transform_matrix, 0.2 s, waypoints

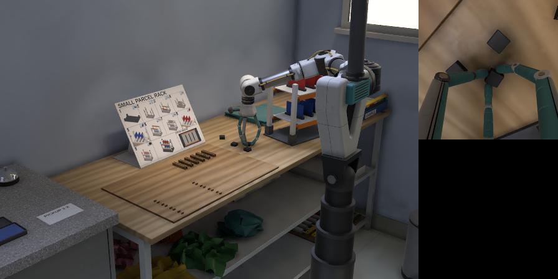R 639 -336 14, 0 0 -100, 27 -96 0, 22, tips 0 -7 200, 20 12 200, -19 12 200. Base. Camera -733 1627 945, 59 -72 -36, -78 -63 0
matrix: 0.964 0.266 0.000 0.639 0.266 -0.964 -0.004 -0.336 -0.001 0.004 -1.000 0.014; gripper: 0.022; thumb: 0.000 -0.007 0.200; index: 0.020 0.012 0.200; middle: -0.019 0.012 0.200
base: 0.000 0.000 0.000

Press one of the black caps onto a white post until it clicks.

gripper: 0.004; thumb: 0.000 -0.002 0.197; index: 0.010 0.006 0.197; middle: -0.009 0.006 0.197
